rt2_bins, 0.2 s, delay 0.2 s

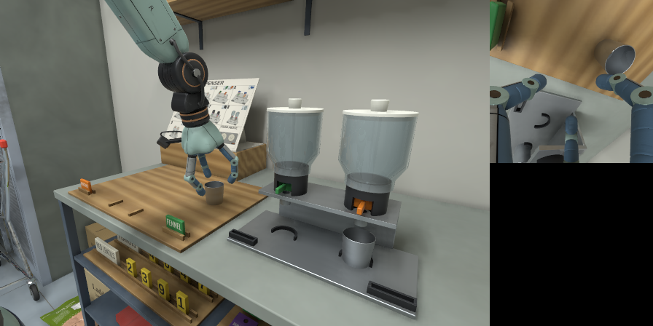R 445 -46 112, 29 -1 -96, 96 -1 29, 70, tips 0 -43 147, 37 21 147, -37 21 147. Base. Camera 18 -429 311, 80 54 -26, 56 -83 0

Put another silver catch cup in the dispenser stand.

0 147 144 127 127 130 128 130 128 128 128 128 128 128 128 128 128 128 128 128
